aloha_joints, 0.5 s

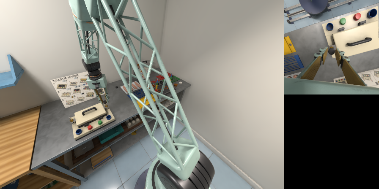R joints -7 34 109 0 36 -148, 744 85 156, 0 0 -100, 42 91 0, 36. Torso joints 154. Base. Camera 49 161 743, 63 -44 -64, -57 -82 0
[-0.120, 0.595, 1.909, -0.006, 0.635, -2.580, 0.21, 0.154, 0.000, 0.000, 0.000]

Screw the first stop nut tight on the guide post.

[-0.120, 0.595, 1.909, -0.004, 0.634, -2.924, 0.14, 0.154, 0.000, 0.000, 0.000]
